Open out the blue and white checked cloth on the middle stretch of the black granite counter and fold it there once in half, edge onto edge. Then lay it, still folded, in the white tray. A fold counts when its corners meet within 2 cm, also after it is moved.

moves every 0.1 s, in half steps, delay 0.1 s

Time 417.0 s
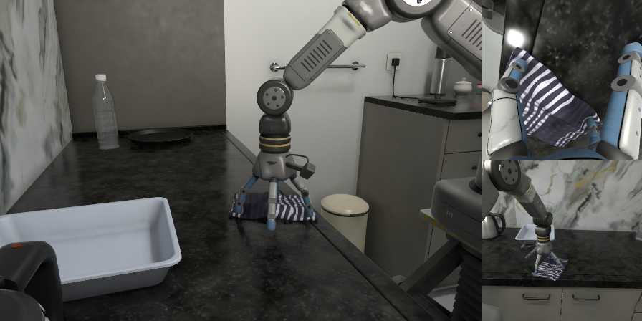C516 R516573416500600500402500519126t500430623i596500608m500572623r404500608e568474407

R525504477500536500500t500502501
R525504477500538500500
R526504480500538500500
R528504480500536500500
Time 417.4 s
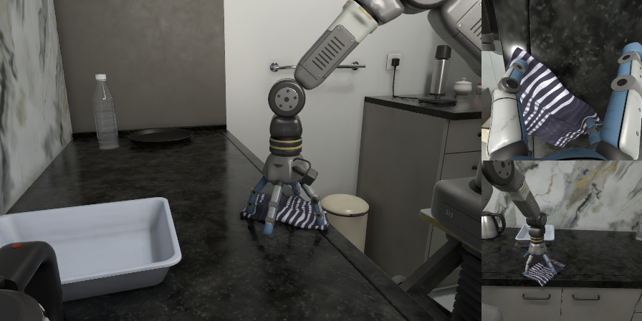C516 R521573411500600501410500544126t500430623i596500608m500571623r404500608e571471404

R530504481500536500500t500501501m500495502
R529504483500538500500
R530504487500538500500
R529504489500536500500
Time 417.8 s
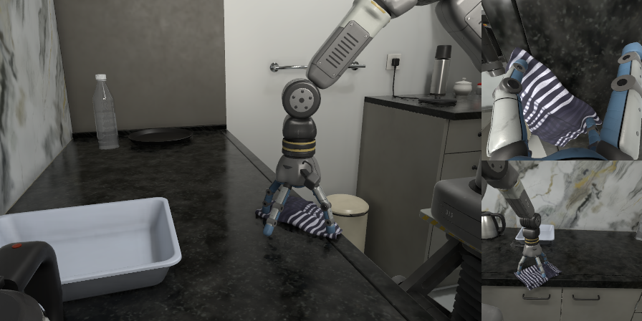C516 R526573407500600500425500566126t500430624i596500608m500570623r404500608e574468402

R528504493500536500500t500501500
R529504497500538500500
R530504500500538500500m500496501
R530504500500538500500t500499500m500497501
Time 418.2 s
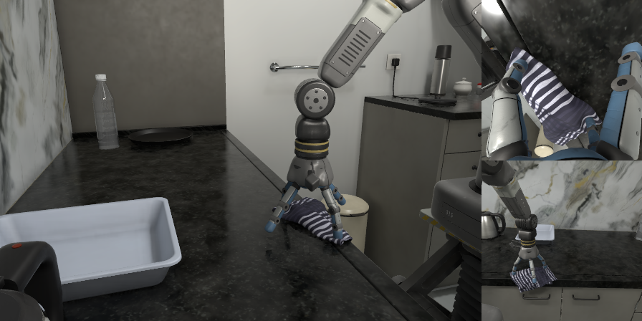C516 R532573406500600500445500584126t500430623i596500608m500570624r404500608e576465401

R529504502500538500500
R528504504500536500500
R524504504500528500500
R520502505500520500500
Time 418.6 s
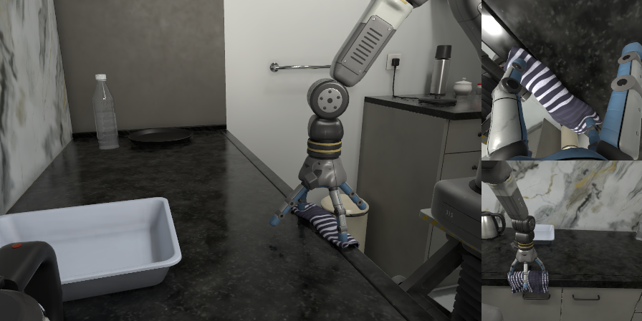C516 R537573406500600500469500595126t500428623i596500608m500570623r404500608e579463401

R511504504498512499500m500498501
hold
Rt500502500
R502504501501500498500
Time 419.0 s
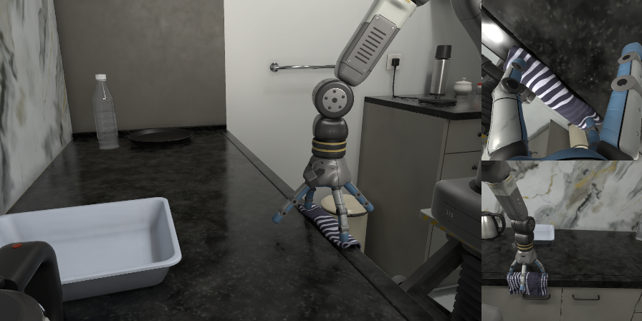C516 R539573406499600500476500597126t500428623i596500608m500570623r404500608e580462401

hold
Rt500502501
Rt500503501
hold
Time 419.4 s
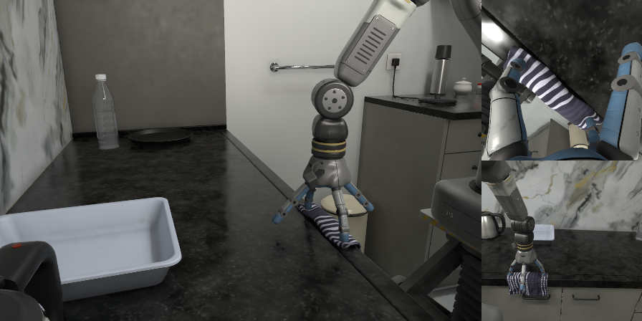C516 R539573406500600501475499597126t500428622i596500608m500571623r404500608e580462401

hold
Rt500503502
hold
Rt500504502
hold
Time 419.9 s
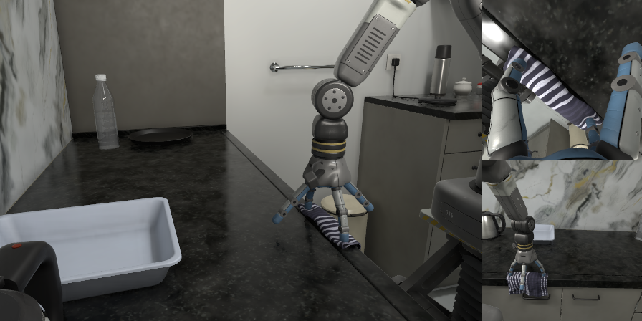C516 R539573406500600500475500597126t500428623i596500608m500571623r404500608e580462401

hold
Rm500498500
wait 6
Rt500504501m500497502
hold
hold
hold
hold
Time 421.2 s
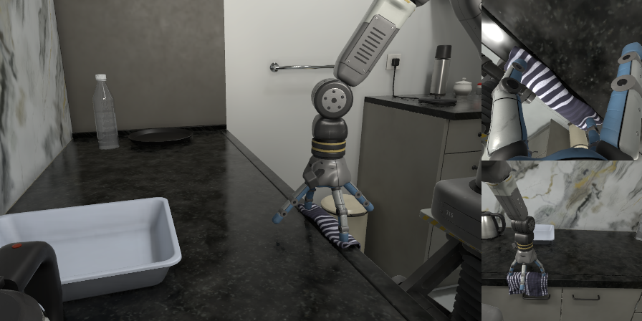C516 R539573406500600500475500597126t500429623i596500608m500571623r404500608e580462401

Rt500503501
R496504501
R488504498
R479504493
R472504490m500497501
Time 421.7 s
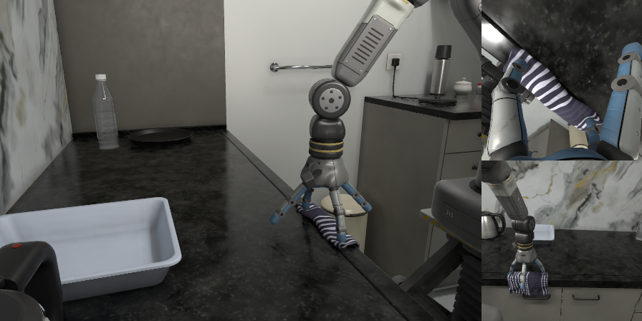C516 R537573406500600500476500597126t500429623i596500608m500571623r404500608e579463401

R470504489
R470504489
R474504491
R479504493
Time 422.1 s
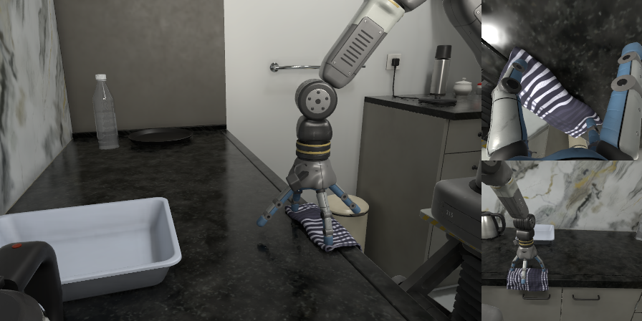C516 R531573403500600500476500597126t500429623i596500608m500571623r404500608e576465400

hold
R496504501t500502500
hold
hold
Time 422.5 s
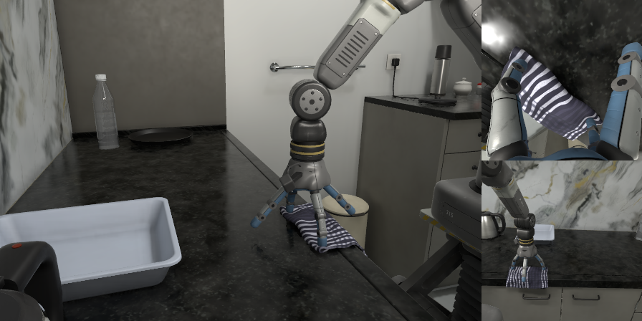C516 R528573403500600500476500597126t500429623i596500608m500571623r404500608e575467399

hold
Rm500496501
Rt500502501
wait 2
R492504497
R483504494
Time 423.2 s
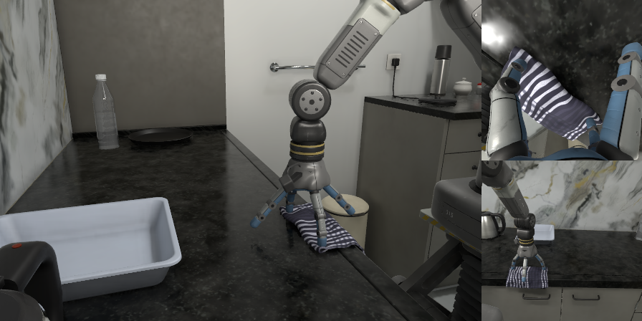C516 R528573403500600500476500597126t500429623i596500608m500571623r404500608e575467399

R470504489t500502501
R458504487
R448504484
R447504481
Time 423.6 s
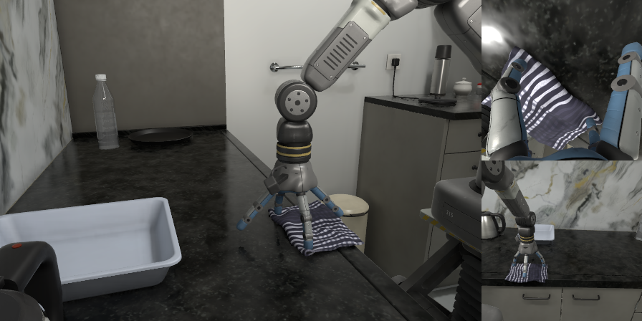C516 R521573400500600500476500597126t500429623i596500608m500570623r404500608e572470398

R445504481
R445504481t500503501m500497501
R449504482
R455506484
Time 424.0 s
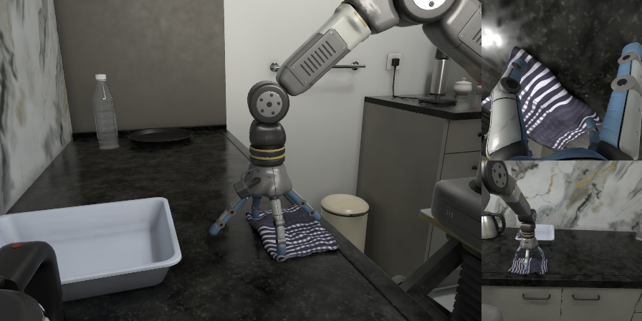C516 R509573396501600500476500597126t500429623i596500608m500570623r404500608e566477396

R462506487
R472504490
R482504496
Rt500503502
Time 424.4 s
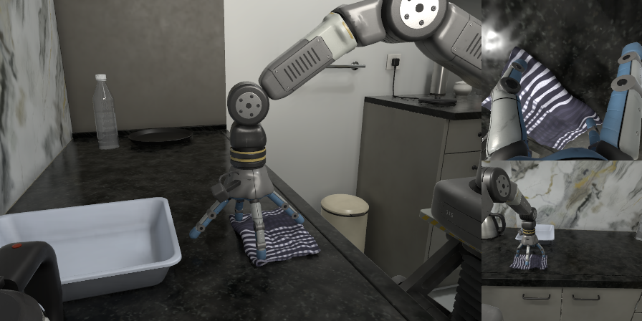C516 R502573393500600500476500597126t500429623i596500608m500571623r404500608e562483395

hold
Rt500504502
Rt500505501m500493501
R502488501t500511500m500487500
R502470501500504500500
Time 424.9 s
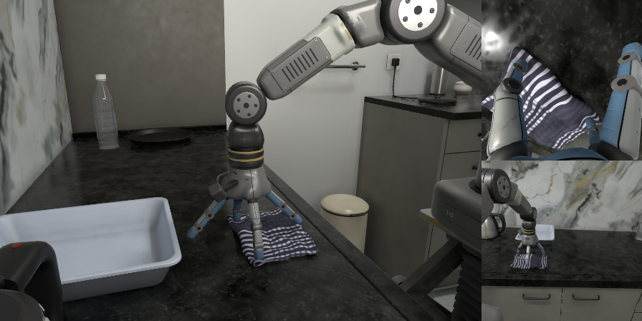C516 R501573393500600500476500597124t500431624i596500608m500568623r404500608e561484395

R501472503500536500500t500509499m500489500
R502484505500572500500t500506499m500489500
R503494503502590501500t500505499m500488500
R501496503502594501500t500505500m500488500
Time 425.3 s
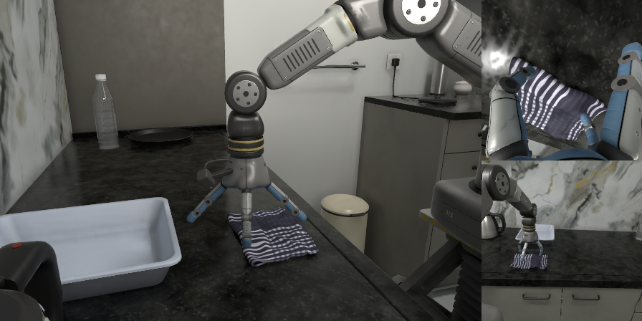C516 R501569394500600500511500599096t500444623i596500608m500553623r404500608e562481395

R501494503500596500500t500507500m500488500
R501494503500594500500t500508500m500488500
R501496503500594500500t500508500m500488500
R503496503500590500500t500508500m500488500
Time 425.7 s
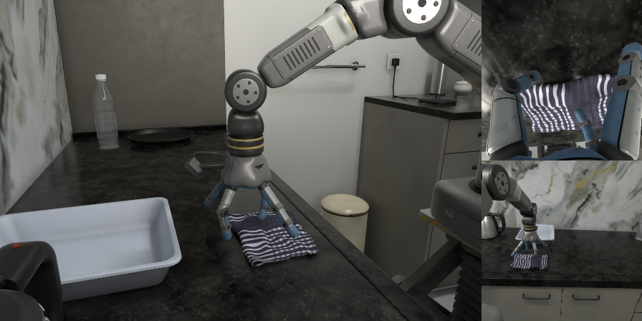C516 R501568394500600500573500568073t500452623i596500608m500539623r404500608e563481395

R503496503500558500500t500508500m500488500
Rt500511500m500495500
Rt500512500m500494500
R502498501500500500500t500512500m500496500
